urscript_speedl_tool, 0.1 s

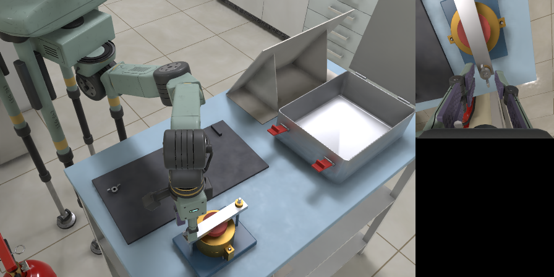R -33 712 424, 0 100 0, 33 0 -94, 33. Base. Camera 862, 1 72 69, 100 -1 0

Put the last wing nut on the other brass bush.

speedl(in_tool([-0.051, -0.096, -0.084, 0.00, -0.01, -0.05]), a=5)
rq_move(185)
set_base([0.000, 0.000, 0.00])
